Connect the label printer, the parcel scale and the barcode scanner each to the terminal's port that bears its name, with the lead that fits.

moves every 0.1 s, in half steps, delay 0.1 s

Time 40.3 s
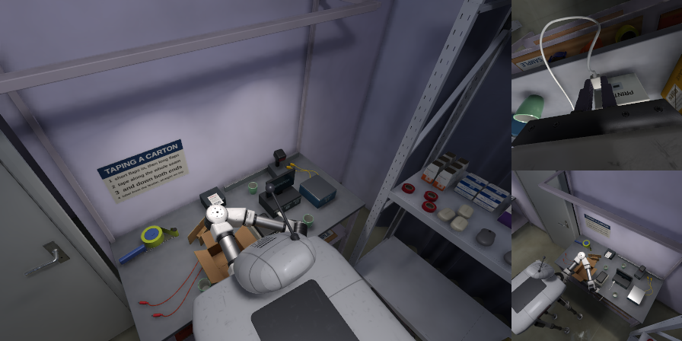C542 R533798431484596525415500447016e455720418

R448526497500498500500
R461522506
R477514512
hold
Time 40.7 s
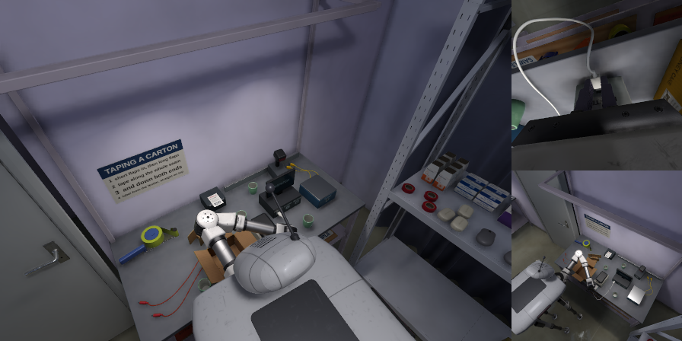C542 R525803431484596525415500447016e448721413

R498502504
hold
hold
hold
R500500504
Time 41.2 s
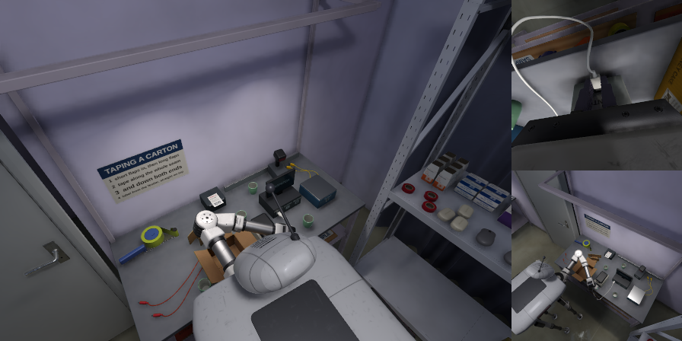C542 R524803432484596525415500447016e448721413

R498502508
R496502509
R494502513
R492502517
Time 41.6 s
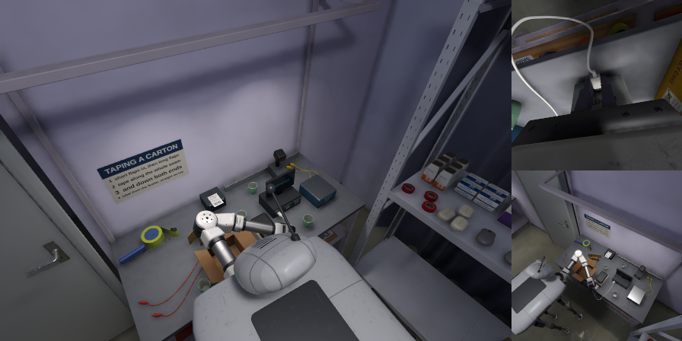C542 R524803432485596523415499447016e448721412

R500502500500500500500
R501502502503500501500
hold
hold
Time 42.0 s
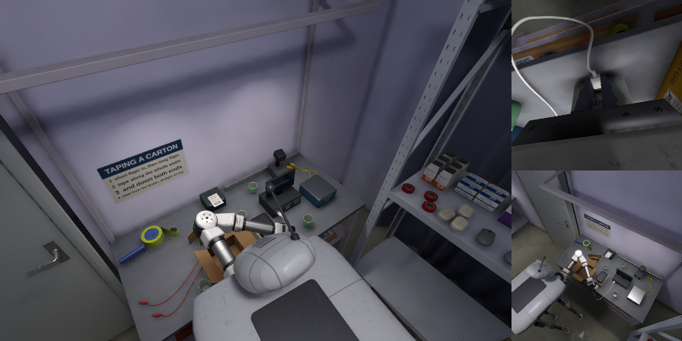C542 R525803432485596524415500447016e448722413

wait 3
R499498503
R498496504503500501500
R498496504
R498494504
hold
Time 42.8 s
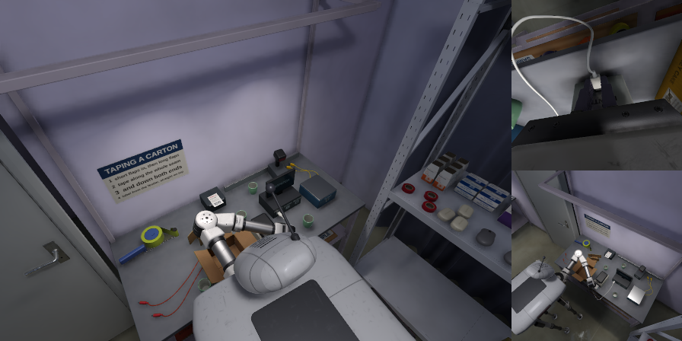C542 R525803432485596525415500447016e447721412

R499496503
hold
hold
R498496501
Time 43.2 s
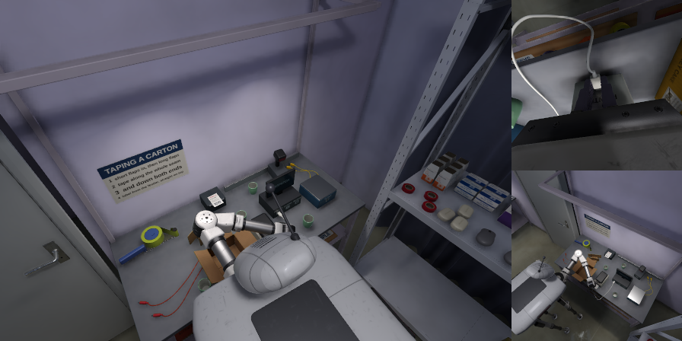C542 R524803433485596524415500447016e447721412

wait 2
R496496505
R495496508
R492496510501500502500
R491496513
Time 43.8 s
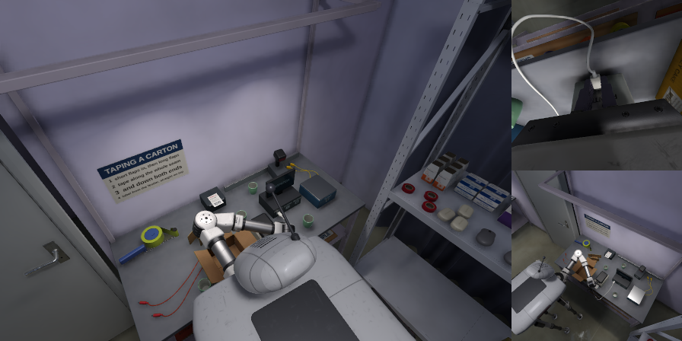C542 R524803433485596524415500447016e447721412

R491496513
R490496514
R490496514
R490496514
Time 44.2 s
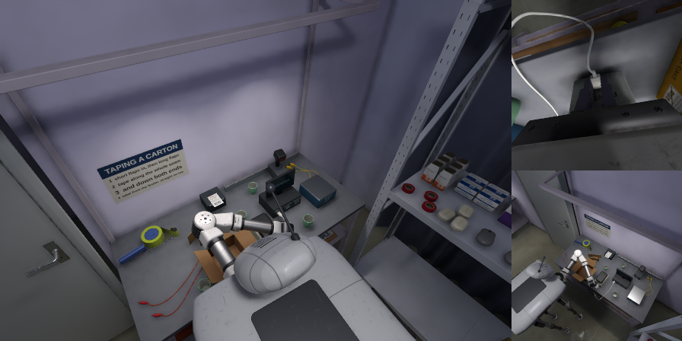C542 R524803434486596523415500447016e446721411

hold
R498500501500500500500
R498498501504500502500
hold
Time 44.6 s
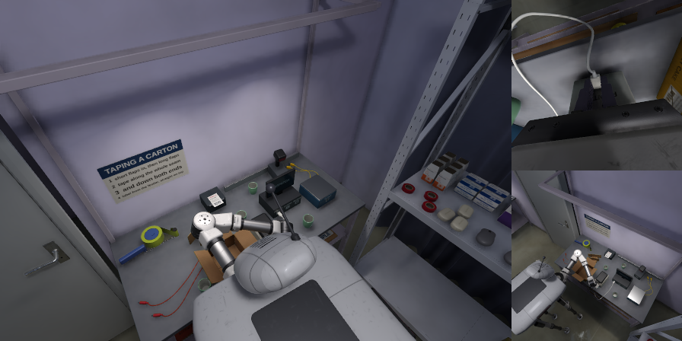C542 R524803434486596523415500447016e446721411

hold
hold
hold
R499496498504498502500
R501496494
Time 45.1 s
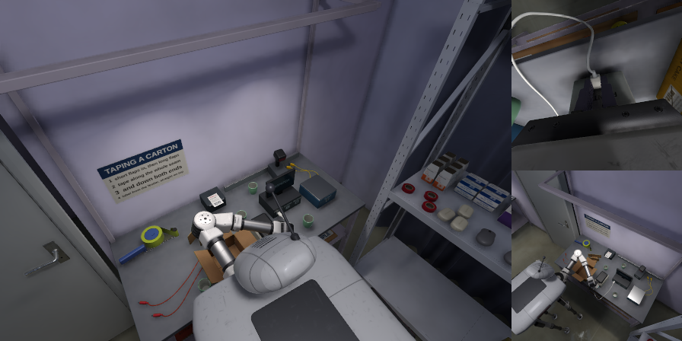C542 R524803434485596524415500447016e446721412

hold
hold
R500498500
hold
hold
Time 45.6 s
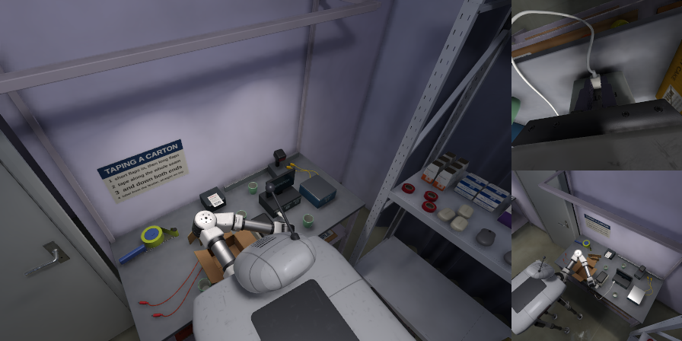C542 R524803434485596525415500447016e447721412

hold
R500500500
hold
hold
hold
R500500500500500500511
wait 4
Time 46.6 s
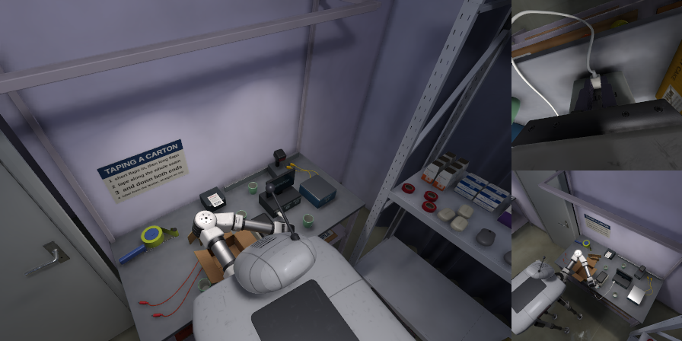C542 R524803434485596525415500447027e447721412

hold
hold
R502484496
R505460490
R500430486
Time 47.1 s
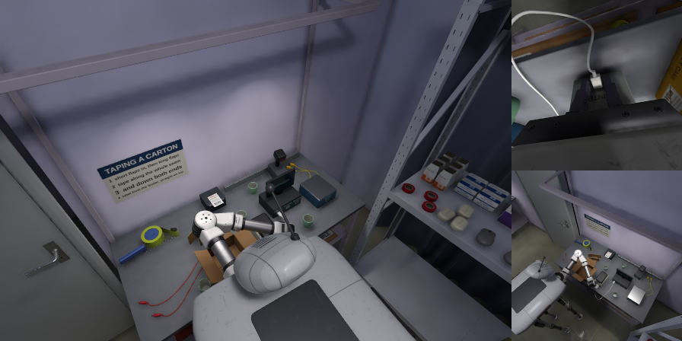C542 R524800434485596525415500447027e447718411

R490404488500498500500
R469394491500494500500
R445400495499492498497e449462430
R416422501497488499500
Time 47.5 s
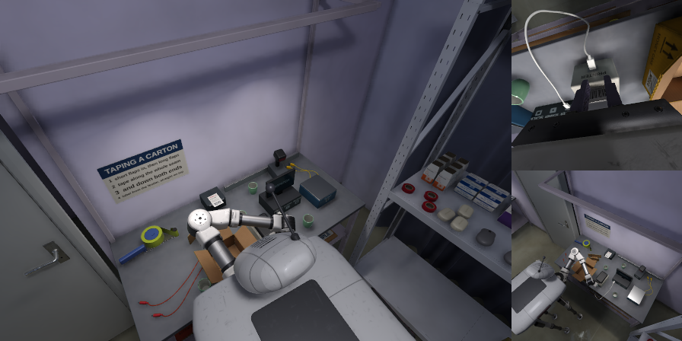C542 R520780431484596525417500445027e440708400

R391450507498484501500
R377472511500480500500
R373488512500480500500
R370496511500482500500
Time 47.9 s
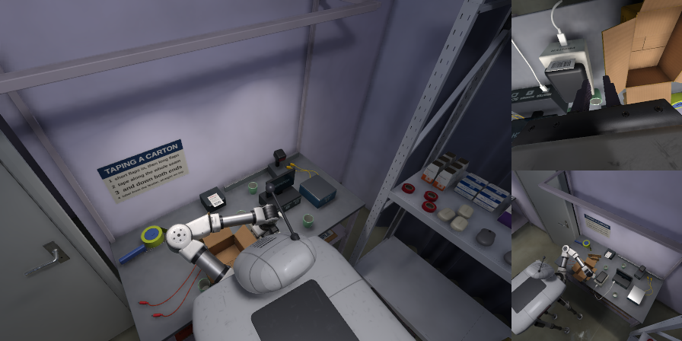C542 R496770432482596522424501435024e424708378

R371498508498482501500
R371500501498480501500e465524406
R373500493500480500500
R374500480500480500500
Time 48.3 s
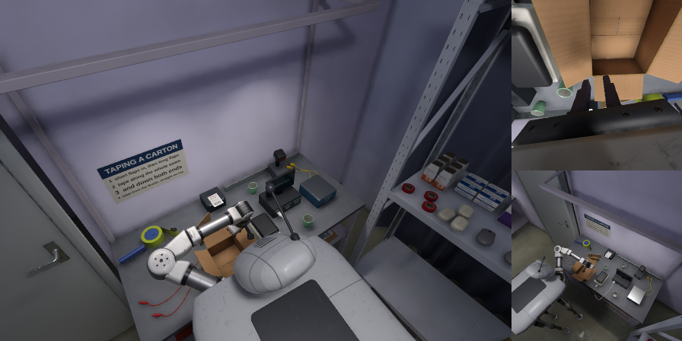C542 R468770433479596518434500425024e416714356

R378500468501478502500
R383500453501478502500
R389500440498480501500
R396502429498482501500
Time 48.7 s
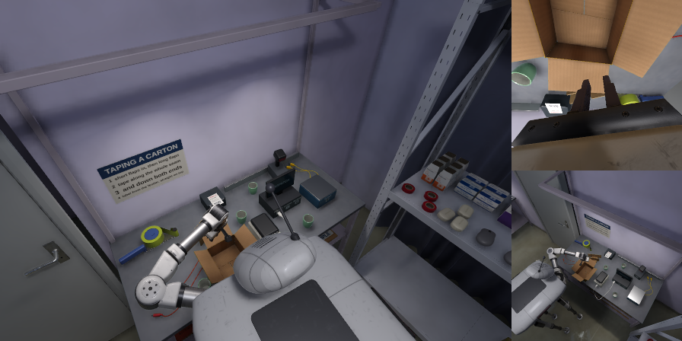C542 R442770425477596515447501415024e415717334

R400506421500482500500e514526394
R402512420500480500500
R401522423500480500500
R404530423498482501500
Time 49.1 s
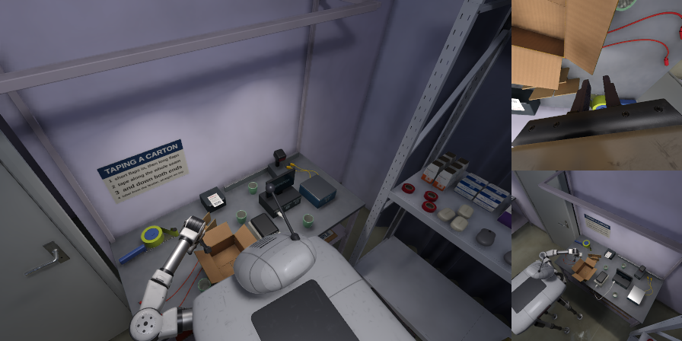C542 R421772408475596512459501409024e419722311

R404536423498482501500
R406544427500482500500
R407550431499482498500
R408554433500484500500
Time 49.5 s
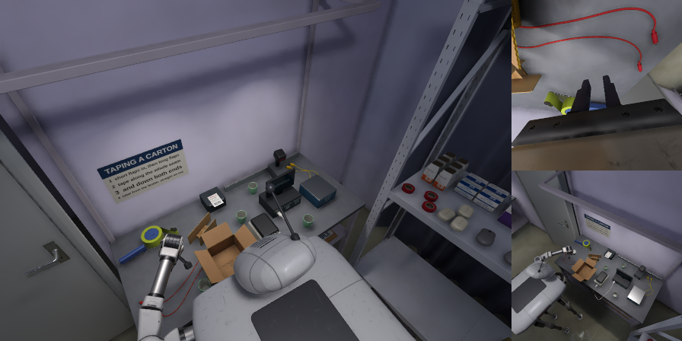C542 R400780392475596508472501404024e424728297

R408556433498484501500e519538462
R412556435498484501500
R417552439500484500500
R432542448500486500500
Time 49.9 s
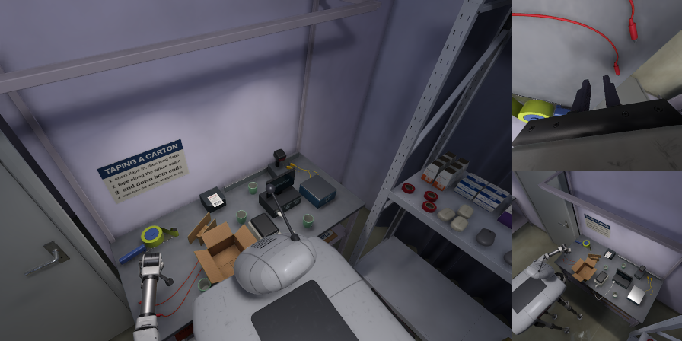C542 R381792378474597505484500401024e428736291

R453532463498490501500
R474518481
R491506494
R497500499
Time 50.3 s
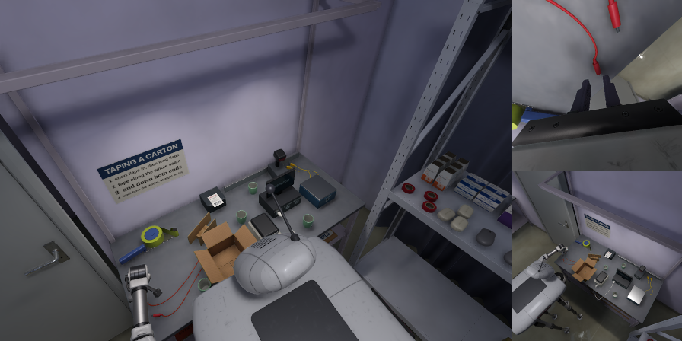C542 R372798371474597503490500401024e428738290

hold
hold
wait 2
R500518500500492500500
R499538498502488499500
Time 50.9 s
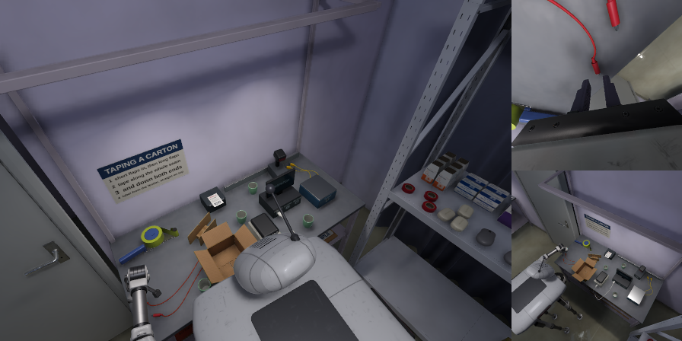C542 R371798371474596503490500400024e428738291

R499544498502492499500
R502540499500496500500
R500530500
R500526500
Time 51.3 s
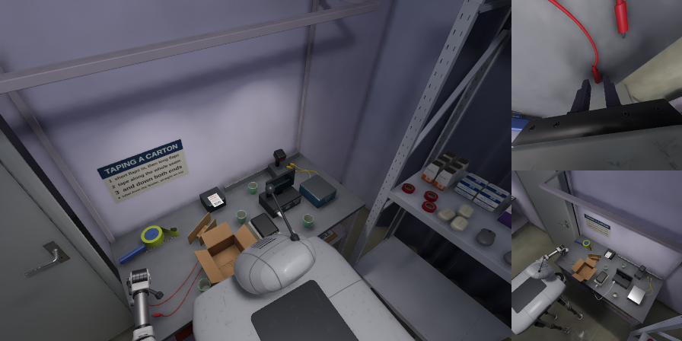C542 R371807371474597501496500400024e428742291

R500520500
R500514500e499512503
R500508500e502510499
Re502508499
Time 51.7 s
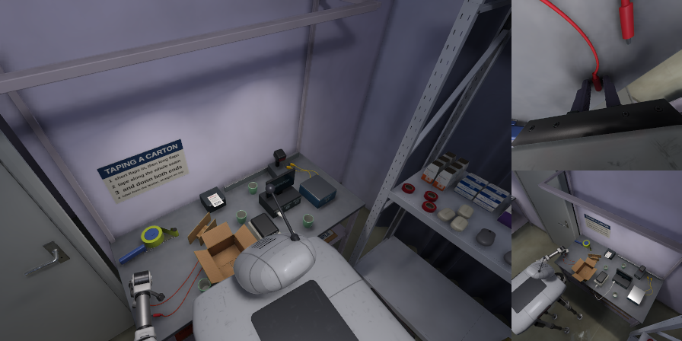C542 R371810371474596502496501400024e428744291

hold
R500506500499500498476
hold
hold
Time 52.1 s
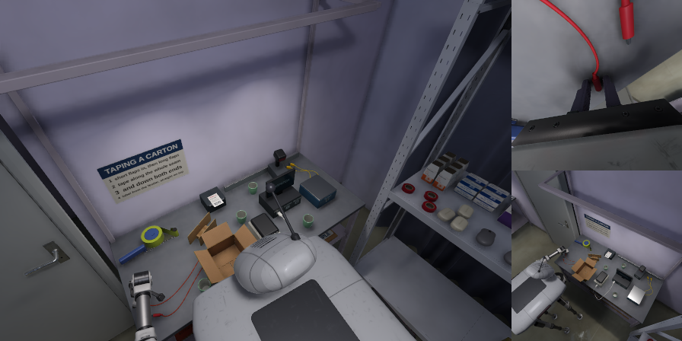C542 R371810371474597502496501400024e428745291

hold
hold
hold
hold
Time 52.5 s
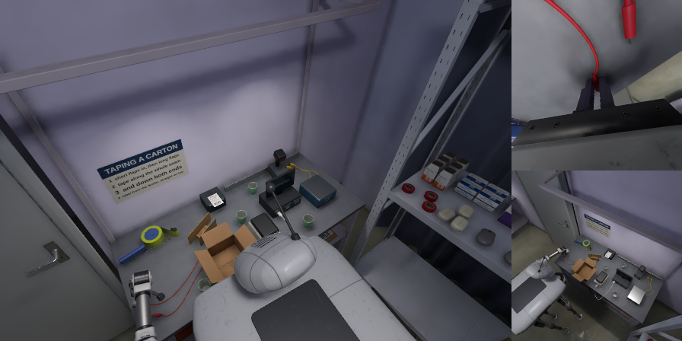C542 R371810372474597502496501400011e428745292

hold
R500488496
R500468496
R499438503499502503500
R501412509500504507500
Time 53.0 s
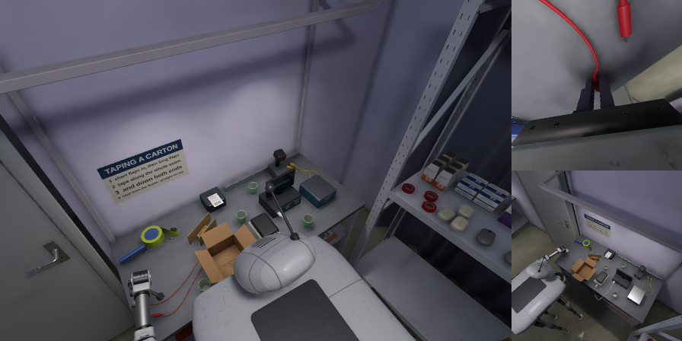C542 R371806371474597501496500400011e428741291

R503390517502508515500
R503376524502510522500e507446493
R506370532503512527500
R506368536505514530500
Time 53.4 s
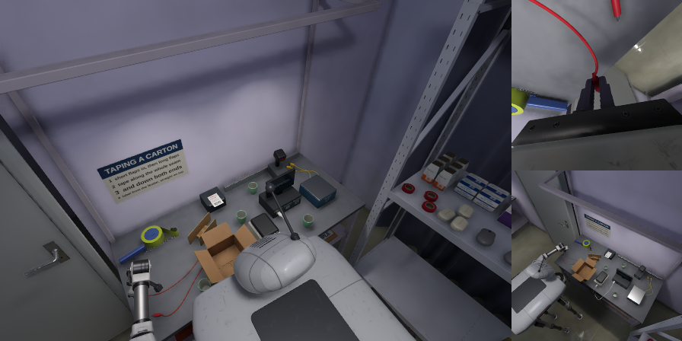C542 R372781375462592504490500401011e429728290

R507366541505516535500
R508366542506518536500
R509368544509518537500e512460500
R509368544511518536500
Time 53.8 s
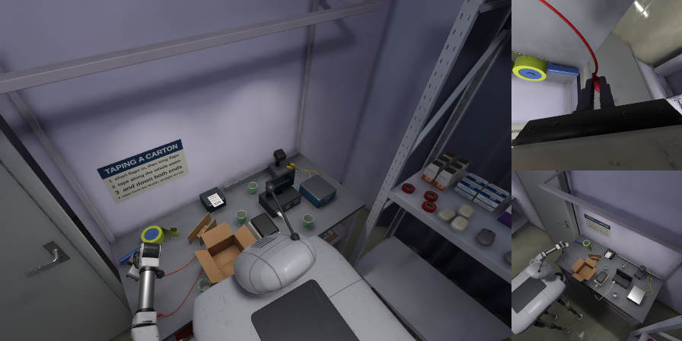C542 R374752384440579514477500403011e432716290

R508366542511518536500
R510364541512518535500
R511364540515518538500
R511362536517518539500e510484496
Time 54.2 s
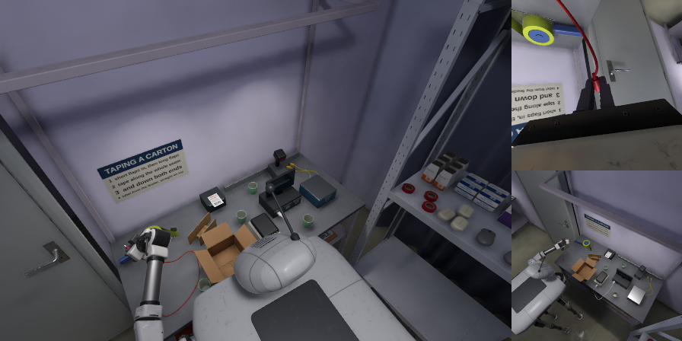C542 R376723393425559529465500406011e434709290

R511360529519518542500e507498493
R513356520522518545500e507506489
R515356512527518549500
R514354503529518550500
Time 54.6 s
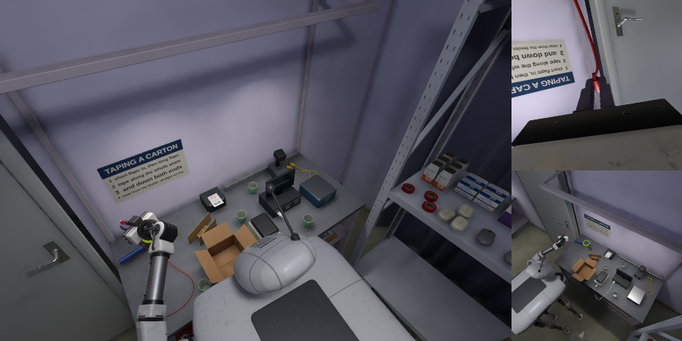C542 R379692399416527546452500412011e436709288

R512354497532518551500
R516356495535518551500
R517358494536518550500
R517364494536516546500
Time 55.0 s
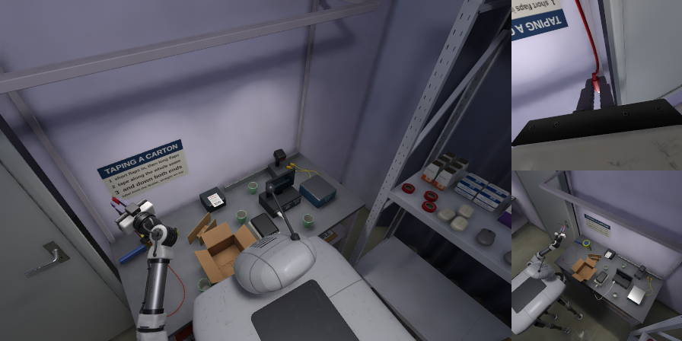C542 R384657398422478559439500420011e434717287

R516380495535514540500
R513402494530512533500
R508430495522510524500
R505456497514506515500
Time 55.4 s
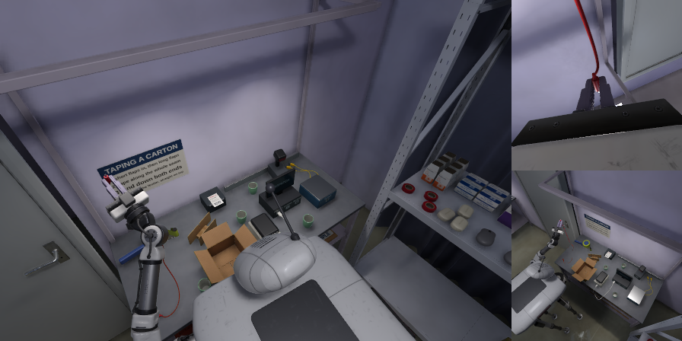C542 R387636397436450558433500426011e426724295

R502480499507504507500
hold
R498500501
hold
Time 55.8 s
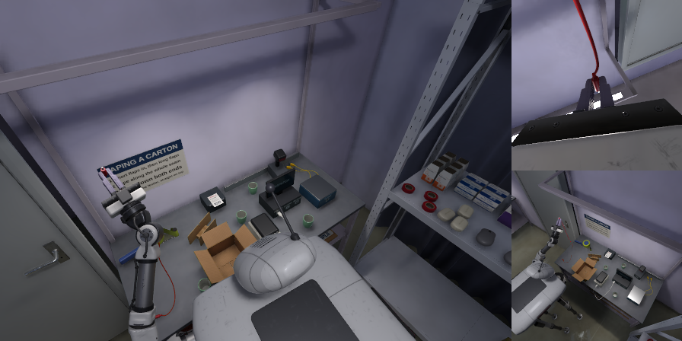C542 R387632396440444557431500428011e425726297

hold
hold
hold
hold
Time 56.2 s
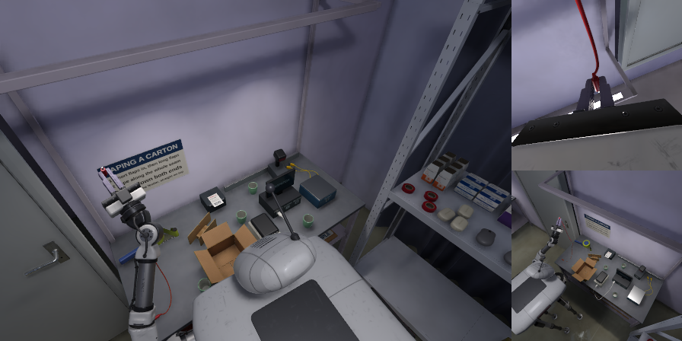C542 R387632396440444557431500428011e425726297

hold
hold
hold
hold
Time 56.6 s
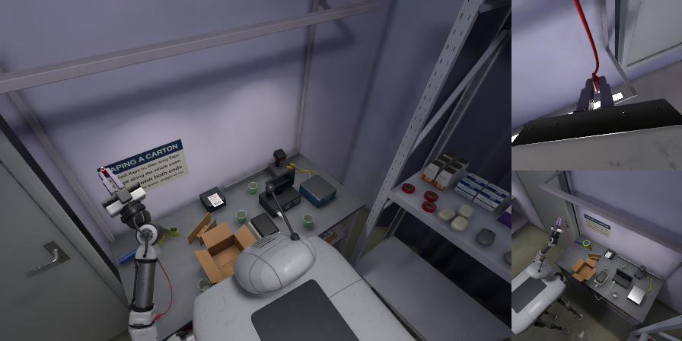C542 R387632397440444557431500428011e425726297

hold
Re490516514
Re478532533
R499500503e471546547
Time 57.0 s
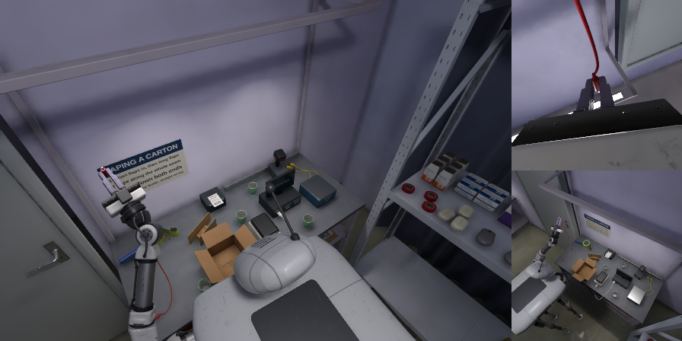C542 R387632396440444557431500428011e423729300

Re471548551
R502500499e478538544
R503500493e489526524
R504500488e497514507
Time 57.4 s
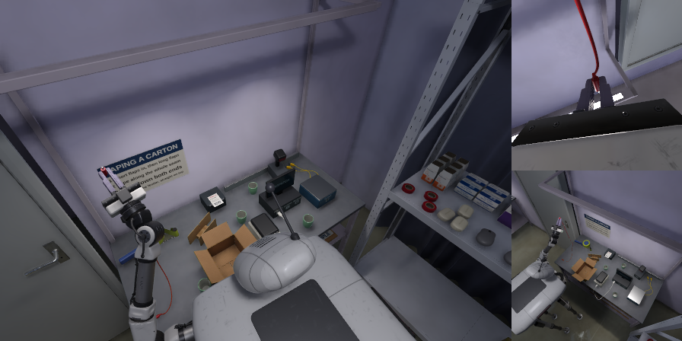C542 R388632396440444557431500428011e418737308

R507500481e503506493
R508498476
R510494470499498498500
R509490469
